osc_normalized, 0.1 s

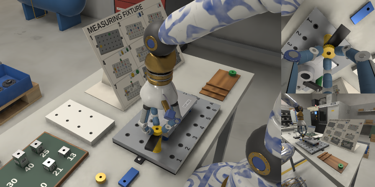R 334 -8 103, 0 1 -100, 96 26 0, 21, tips 0 -19 146, 17 13 146, -14 6 145. Base. Camera 85 442 593, 45 -67 -60, -83 -55 -1

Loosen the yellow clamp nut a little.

[0.000, 0.000, 0.000, 0.000, 0.000, 0.000, 0.92, 0.000, 0.000, 0.000, 0.000, 0.000, 0.000, 0.000, 0.000, 0.000, 0.000, 0.000, 0.000]
